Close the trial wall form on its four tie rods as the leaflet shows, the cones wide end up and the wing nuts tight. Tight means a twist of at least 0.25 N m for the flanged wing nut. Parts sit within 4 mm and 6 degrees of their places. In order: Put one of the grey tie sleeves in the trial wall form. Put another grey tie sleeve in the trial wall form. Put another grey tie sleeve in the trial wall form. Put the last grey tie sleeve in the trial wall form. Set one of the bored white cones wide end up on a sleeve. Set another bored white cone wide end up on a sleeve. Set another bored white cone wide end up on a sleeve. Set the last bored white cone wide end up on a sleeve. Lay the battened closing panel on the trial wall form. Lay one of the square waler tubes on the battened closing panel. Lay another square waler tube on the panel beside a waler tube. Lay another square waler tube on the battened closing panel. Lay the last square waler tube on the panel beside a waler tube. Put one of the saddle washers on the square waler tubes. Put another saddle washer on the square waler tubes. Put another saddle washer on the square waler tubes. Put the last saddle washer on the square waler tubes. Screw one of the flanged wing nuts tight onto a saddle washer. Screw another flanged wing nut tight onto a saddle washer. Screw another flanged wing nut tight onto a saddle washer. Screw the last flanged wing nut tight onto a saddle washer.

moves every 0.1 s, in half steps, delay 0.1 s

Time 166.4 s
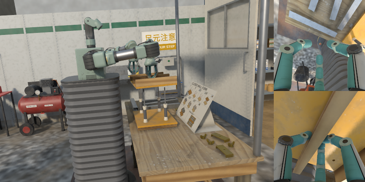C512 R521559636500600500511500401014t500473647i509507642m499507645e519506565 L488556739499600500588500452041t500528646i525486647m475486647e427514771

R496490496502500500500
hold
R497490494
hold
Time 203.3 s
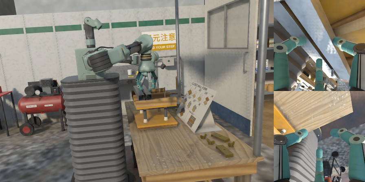C512 R510556529500600500424500435060t500462646i532519647m467519646e457513485 L506576634466594496593534511067t500541646i536479646m464479647e504530704

L511442511502500480500t500500501i503498500m497499500
L516430536502506480500t500505501
L529432568502512484500t500507501
L546446608501526488500t500505500
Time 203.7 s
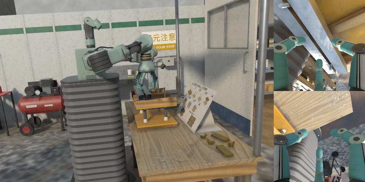C512 R510556529500600500424500435060t500462646i532519647m467519646e457513485 L509569637474597497596526510070t500541647i538478646m462478647e505524705

L561458638499540490500
L570472659499552490500
L574480667499562490500
L575490670499570490500
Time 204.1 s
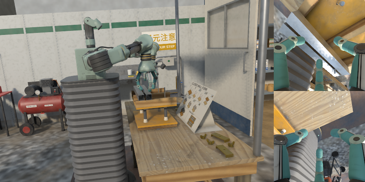C512 R510556529500600500424500435060t500462646i532519647m467519646e457513486 L518563658480598502597521490074t500545647i539478646m461478647e500512718

L575500670497574488500
L574518667495578487500
L572540663493580487500
L565572652493582489500
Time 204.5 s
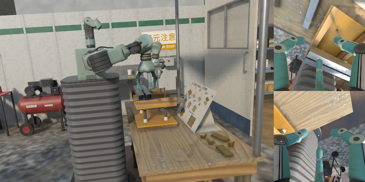C512 R510556529500600500424500435060t500462646i532519647m467519646e457513485 L531564683487599506587514453074t500545647i539478646m461478647e492504731

L557602635493582489500
L544632608493582491500
Re508500503 L533654582491578491500e483596528
L521670559491574493500
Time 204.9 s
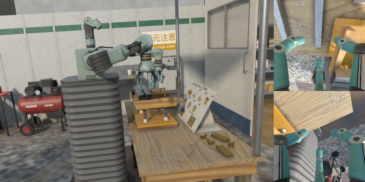C512 R510556529500600500424500435060t500462646i532519647m467519646e457513485 L540580704495600506559508420074t500545647i539478646m461478647e486510740

L514678540491570493500
L507676527493562495500
L502664516493552495500
L499632508494536497500
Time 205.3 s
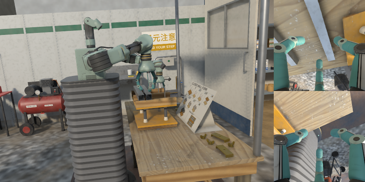C512 R510556529500600500424500435060t500462646i532519647m467519646e457513485 L543607710499600502527502404074t500545647i539478646m461478647e484526742

L498596504496524498500
L498554502
L498526500
hold
